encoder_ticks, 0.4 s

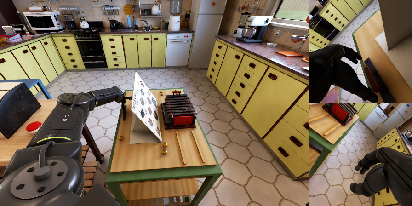R joints 103 87 -115 130 73 -38 15, 432 -260 215, 9 6 -99, 81 57 11, 28, tips 12 19 104, 20 59 105, 5 60 105, -9 34 55, -18 32 50. L joints 68 64 -94 49 66 -35 51, 552 640 84, 2 3 -100, -70 -71 -4, 76, tips 12 5 105, 20 -83 105, 5 -83 106, -8 -34 55, -18 -33 50. Torso joints 734. Base. Head 36 38. Camera 122 51 656, 63 46 -62, 59 -81 0
3217,3033,744,3529,2876,1615,2214,28,12,19,104,20,59,105,5,60,105,-9,34,55,-18,32,50,2825,2774,980,2607,2798,1646,2626,76,12,5,105,20,-83,105,5,-83,106,-8,-34,55,-18,-33,50,734,0,0,2048,2459,2483

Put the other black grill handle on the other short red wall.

3217,3033,744,3529,2876,1615,2214,28,12,19,104,20,59,105,5,60,105,-9,34,55,-18,33,49,2798,2745,989,2550,2835,1676,2591,75,12,5,105,20,-83,106,5,-83,106,-9,-33,54,-18,-33,50,734,0,0,2048,2457,2484
